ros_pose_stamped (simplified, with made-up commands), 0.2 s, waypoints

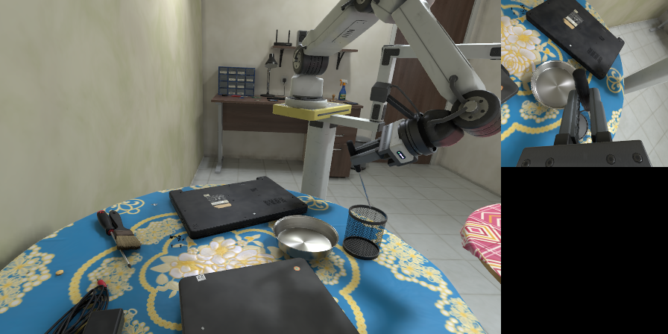R 408 323 246, -3 -84 -54, -83 -28 49, 11. Camera 924 524 401, -69 -64 -34, -69 72 4
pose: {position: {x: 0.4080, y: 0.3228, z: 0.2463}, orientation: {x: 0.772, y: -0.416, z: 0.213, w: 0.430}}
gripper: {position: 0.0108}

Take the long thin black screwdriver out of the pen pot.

pose: {position: {x: 0.3974, y: 0.3263, z: 0.2131}, orientation: {x: 0.756, y: -0.432, z: 0.222, w: 0.439}}
gripper: {position: 0.0000}
